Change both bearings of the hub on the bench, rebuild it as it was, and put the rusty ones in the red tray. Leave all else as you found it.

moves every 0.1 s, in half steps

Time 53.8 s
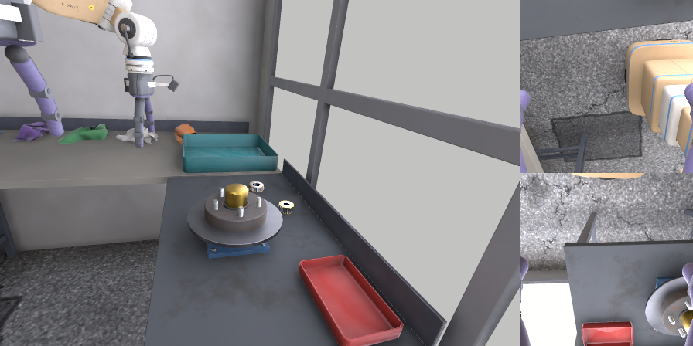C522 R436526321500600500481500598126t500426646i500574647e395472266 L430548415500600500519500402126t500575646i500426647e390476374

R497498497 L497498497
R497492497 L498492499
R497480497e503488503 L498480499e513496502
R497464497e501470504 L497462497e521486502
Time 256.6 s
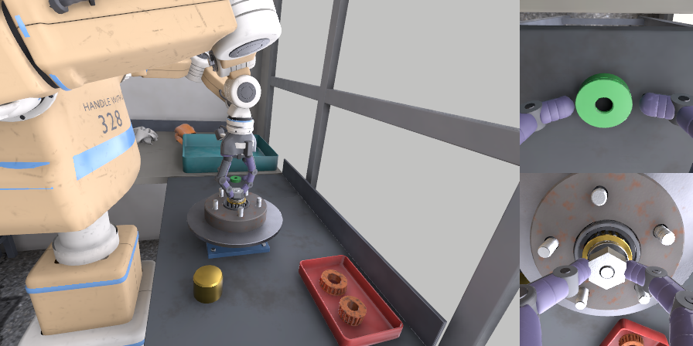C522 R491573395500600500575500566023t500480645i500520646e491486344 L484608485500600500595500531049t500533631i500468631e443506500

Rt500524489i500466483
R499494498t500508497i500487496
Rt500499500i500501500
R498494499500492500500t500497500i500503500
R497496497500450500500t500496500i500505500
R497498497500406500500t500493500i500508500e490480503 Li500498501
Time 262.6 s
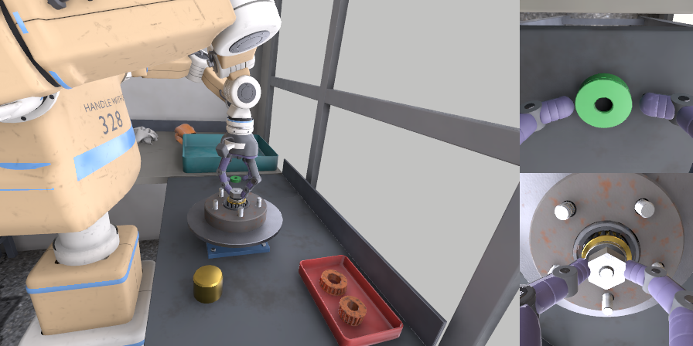C522 R491574395500600500415500553023t500480645i500520646e491485344 L484608485500600500595500530049t500533631i500467631e443506501

R497496497500622500500e499498502
R497496497500624500500e499500502
R497496497500622500500e501504502
R498496499500624500500e500502500
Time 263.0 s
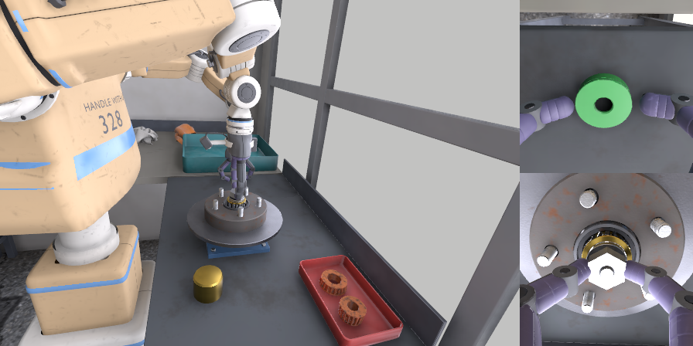C522 R491574395500600500484500599023t500480645i500520646e490485345 L484608485500600500595500531049t500533631i500467631e443506500

R498496499500626500500e502506499
R498496499500626500500e500502500
R499496498500614500500
R498496499500574500500
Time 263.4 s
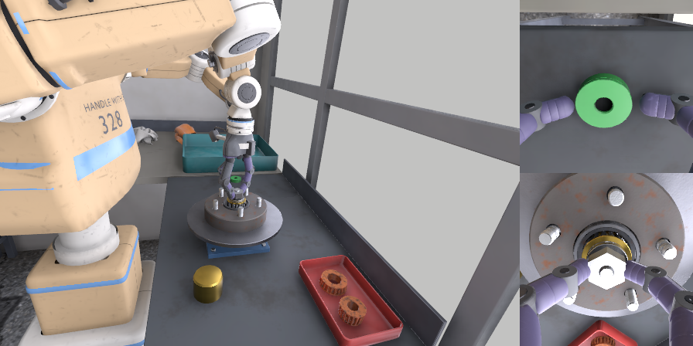C522 R491574395500600500557501582023t500480645i500520646e491486345 L484608485500600500595500530049t500533631i500467631e443506500

R498496499502532499500
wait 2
Rt500523490i500466483
R499494498t500508497i500487496
Rt500499500i500501500 Li500498501
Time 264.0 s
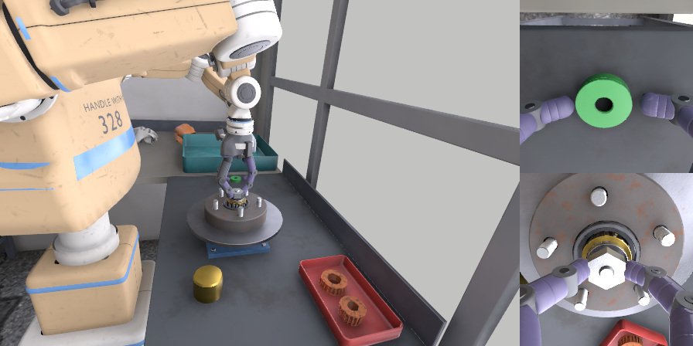C522 R491574395500600500574500567024t500480645i500520646e491487344 L484608485500600500595500531049t500533631i500467631e443506501

R498494499500492500500t500497500i500503500e495490504
R497496497500452500500t500496500i500505500e491484505
R499498496500406500500t500493500i500508500
R499500496500382500500t500493500
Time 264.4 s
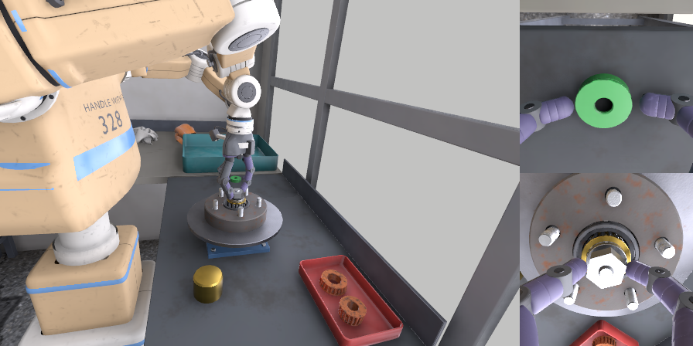C522 R491574396500600500549500587034t500474646i500525646e490484344 L484608485500600500595500531050t500533631i500467631e443506501

R499498496500378500500t500496500i500504500 Li500498502
R497498497500376500500e483472507
R499498496500376500500
R499498496500378500500
